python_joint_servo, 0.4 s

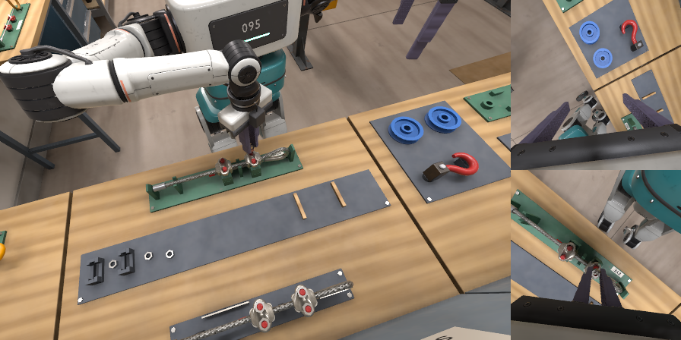R joints 114 33 -102 124 -72 80 -114, 328 -97 115, 0 0 -100, -38 93 0, 18. L joints 144 66 -105 110 -56 115 -70, 326 327 300, 0 0 -100, 88 -47 0, 128. Torso joints 341. Base. Camera 683 -216 646, -46 16 -87, 42 91 -5
right.servo_j([1.994, 0.575, -1.773, 2.171, -1.255, 1.404, -1.994])
right.gripper.move(0.018)
left.servo_j([2.520, 1.157, -1.833, 1.920, -0.980, 2.005, -1.215])
left.gripper.move(0.128)
torso.move(0.341)
base.move(0.000, 0.000, 0.000)

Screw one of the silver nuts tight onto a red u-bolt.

right.servo_j([1.969, 0.579, -1.791, 2.191, -1.293, 1.384, -1.978])
right.gripper.move(0.000)
